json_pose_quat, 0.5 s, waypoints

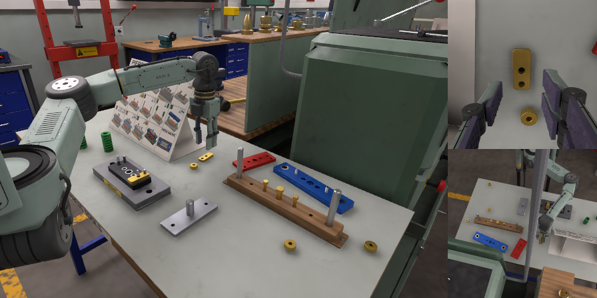R 766 180 72, -1 -1 -100, 12 -99 0, 42. Base. Camera 198 -429 485, 65 60 -47, 68 -73 2
{"arm": {"position": [0.766, 0.180, 0.072], "rotation": [0.002, 0.998, 0.058, -0.006], "gripper": 0.042}, "base": [0.000, 0.000, 0.000]}

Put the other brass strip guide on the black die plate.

{"arm": {"position": [0.772, 0.182, 0.019], "rotation": [0.000, 0.998, 0.062, 0.000]}}
